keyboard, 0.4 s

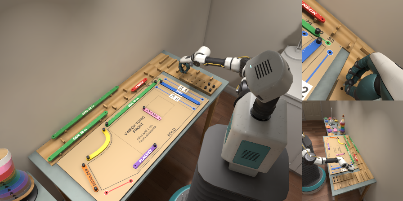R 224 1174 1315, -2 100 2, -79 -3 62, 8, tips 15 35 125, 24 59 125, 6 58 126, -10 41 58, -22 41 53. Base. Camera 1248, 0 75 66, 100 0 0

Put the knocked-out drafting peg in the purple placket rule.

> a43 r3 s84 q12 x8 ring 0 2 0
